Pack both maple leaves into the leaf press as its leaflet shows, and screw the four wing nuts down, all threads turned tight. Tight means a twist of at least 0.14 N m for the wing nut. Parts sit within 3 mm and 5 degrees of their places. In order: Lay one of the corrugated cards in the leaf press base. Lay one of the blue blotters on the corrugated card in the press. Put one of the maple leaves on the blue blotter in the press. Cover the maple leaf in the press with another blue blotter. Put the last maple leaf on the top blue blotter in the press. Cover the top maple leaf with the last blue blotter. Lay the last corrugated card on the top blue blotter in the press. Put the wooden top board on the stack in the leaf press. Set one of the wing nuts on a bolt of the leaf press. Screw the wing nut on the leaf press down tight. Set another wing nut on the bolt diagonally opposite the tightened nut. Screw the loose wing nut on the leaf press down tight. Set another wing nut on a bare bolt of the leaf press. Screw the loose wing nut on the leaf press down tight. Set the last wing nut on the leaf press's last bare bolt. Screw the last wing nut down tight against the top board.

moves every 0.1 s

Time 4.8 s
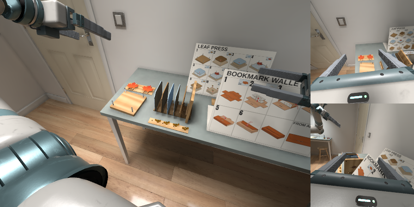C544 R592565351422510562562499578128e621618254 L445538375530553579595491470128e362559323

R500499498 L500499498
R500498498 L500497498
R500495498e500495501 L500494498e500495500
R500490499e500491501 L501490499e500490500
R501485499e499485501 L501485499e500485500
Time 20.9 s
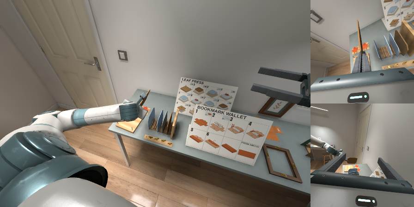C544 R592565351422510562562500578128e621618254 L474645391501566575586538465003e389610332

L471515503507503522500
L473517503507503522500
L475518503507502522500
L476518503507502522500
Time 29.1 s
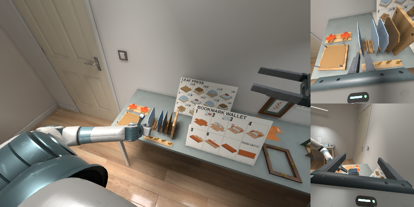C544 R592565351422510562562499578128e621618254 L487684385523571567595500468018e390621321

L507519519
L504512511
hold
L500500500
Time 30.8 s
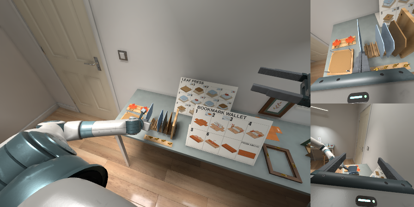C544 R592565351422510562562499578128e621618254 L483678391515570569593513466001e391617326

L475495503507503522500
L476497502507503522500
L477498502507502522500
L477499502507502523500
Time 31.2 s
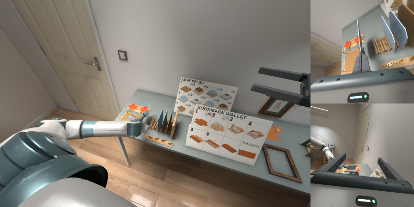C544 R592565351422510562562500578128e621618254 L475676392501567574586537465001e392617328

L477499503507503523500
L477499503508503523500
L477500502508503522500
L478500502507503522500
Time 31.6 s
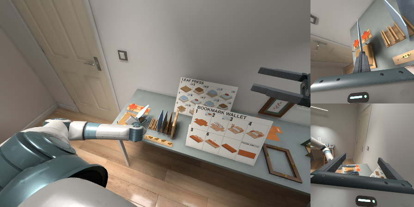C544 R592565351422510562562499578128e621618254 L467677393486558580571562467001e394618329

L478500502507502522500
L479500502507502523500
L479501502507502523500
L479501502507503523500
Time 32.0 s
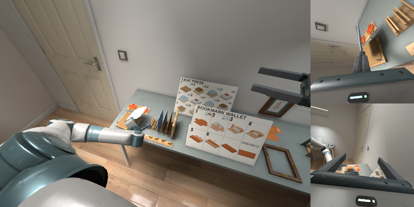C544 R592565351422510562562499578128e621618254 L458677394473544586547584472001e396620329

L479501502507503522500
L479501502508503522500
L480502502508503522500
L481503501507503522500
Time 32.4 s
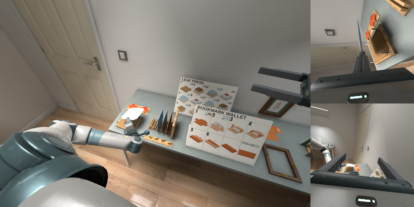C544 R592565351422510562562499578128e621618254 L451678396467527590520596479001e398621328

L480505501507503522500
L479508502506502521500
L483515501504501514500
L488520500502500507500
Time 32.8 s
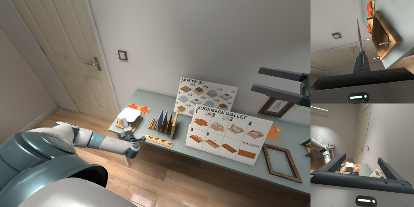C544 R592565351422510562562499578128e621618254 L444682397464512593496599486001e399624327

L494516499
hold
L500501499500501500500
hold
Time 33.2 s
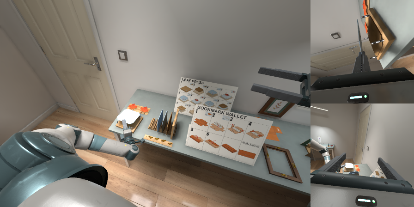C544 R592565351422510562562499578128e621618254 L442686397464510593494599486001e401626326

hold
L500511498
L501522498
L501529498
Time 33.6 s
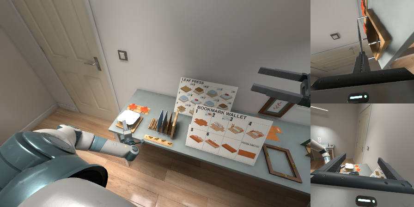C544 R592565351422510562562499578128e621618254 L442690397465510593494599487001e402627325

L501525499
L500516499
L500507499500500500512
hold
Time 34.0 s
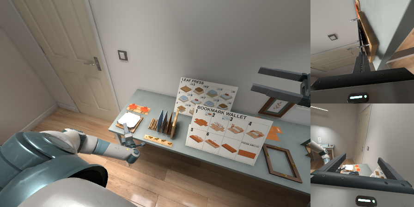C544 R592565351422510562562500578128e621618254 L442697397465510593493599487006e406631323

hold
hold
L500499497
L497498491
L494498484
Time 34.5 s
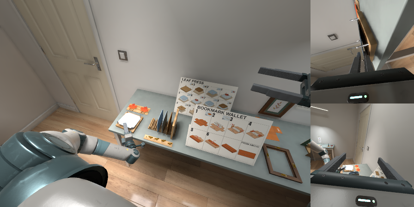C544 R592565351422510562562500578128e621618254 L442697396465510593493599487013e405631323

L491499480
L491499480
L493499485
L497499493
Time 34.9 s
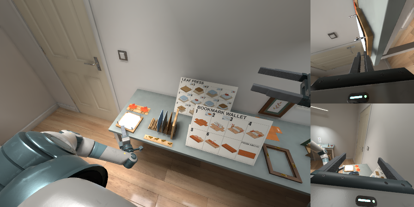C544 R592565351422510562562499578128e621618254 L440697390465510593494599487013e402631321

L500501499
L501503502
L502502504
L503501505
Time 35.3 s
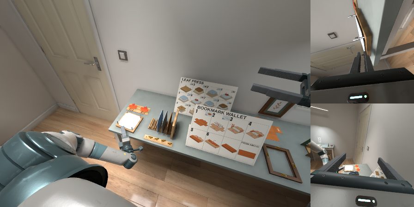C544 R592565351422510562562500578128e621618254 L440698390465510593493599487013e403631321

L504499506
L504499506
hold
hold
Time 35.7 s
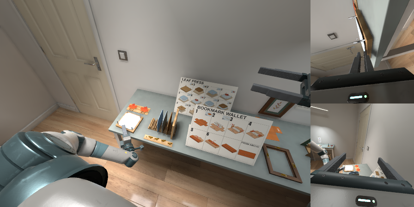C544 R592565351422510562562499578128e621618254 L441698392465510593493599487013e404632321

hold
hold
L499490498
L499482497499500499500
L503475503497499493500
